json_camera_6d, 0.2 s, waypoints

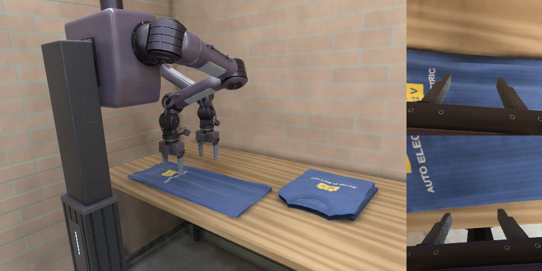R -126 143 1175, 5 97 23, 75 12 -65, 79. L 24 96 1341, 5 97 23, 76 12 -64, 79. Base. Camera 522, -5 -97 -24
{"right": {"position": [-0.126, 0.143, 1.175], "rotation": [0.656, -0.208, 0.725, 0.753, 0.116, -0.648], "gripper": 0.079}, "left": {"position": [0.024, 0.096, 1.341], "rotation": [0.652, -0.210, 0.729, 0.757, 0.116, -0.643], "gripper": 0.079}, "base": [0.000, 0.000, 0.000]}

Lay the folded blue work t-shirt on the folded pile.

{"right": {"position": [-0.124, 0.181, 1.184], "rotation": [0.660, -0.209, 0.722, 0.750, 0.118, -0.651], "gripper": 0.079}, "left": {"position": [0.026, 0.133, 1.351], "rotation": [0.649, -0.210, 0.731, 0.759, 0.114, -0.641], "gripper": 0.079}, "base": [0.000, 0.001, 0.000]}
